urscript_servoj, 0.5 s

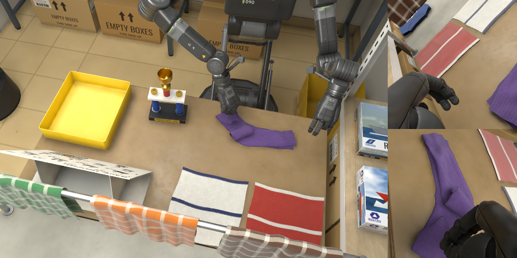R joints 103 32 -121 104 73 -39 39, 466 -76 53, -11 -11 -99, 73 67 -15, 0, tips 15 47 123, 24 49 125, 5 50 125, -10 41 62, -21 40 56. L joints 40 17 -5 101 27 -99 -4, 547 241 127, 0 0 -100, -96 28 0, 44, tips 15 -17 125, 24 -76 125, 6 -76 125, -10 -40 66, -21 -39 59. Torso joints 296. Base. Camera 1293 -111 1173, -53 -7 -84, -14 99 1
servoj([1.7936, 0.5574, -2.1154, 1.8200, 1.2742, -0.6856, 0.6883]) # right
rq_move(255) # right
set_thumb([0.015, 0.047, 0.123]) # right
set_index([0.024, 0.049, 0.125]) # right
set_middle([0.005, 0.050, 0.125]) # right
set_ring([-0.010, 0.041, 0.062]) # right
set_little([-0.021, 0.040, 0.056]) # right
servoj([0.6934, 0.2977, -0.0788, 1.7561, 0.4742, -1.7292, -0.0750]) # left
rq_move(138) # left
set_thumb([0.015, -0.017, 0.125]) # left
set_index([0.024, -0.076, 0.125]) # left
set_middle([0.006, -0.076, 0.125]) # left
set_ring([-0.010, -0.040, 0.066]) # left
set_little([-0.021, -0.039, 0.059]) # left
set_torso([0.296])
set_base([0.000, 0.000, 0.0000])

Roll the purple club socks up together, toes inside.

servoj([1.7613, 0.5938, -2.1104, 1.8553, 1.1386, -0.6485, 0.7691]) # right
rq_move(212) # right
set_thumb([0.015, 0.027, 0.124]) # right
set_index([0.026, 0.067, 0.127]) # right
set_middle([0.004, 0.064, 0.127]) # right
set_ring([-0.010, 0.039, 0.062]) # right
rq_move(136) # left
set_thumb([0.014, -0.017, 0.124]) # left
set_middle([0.006, -0.077, 0.125]) # left
set_little([-0.022, -0.040, 0.059]) # left
set_base([0.000, 0.000, 0.0002])
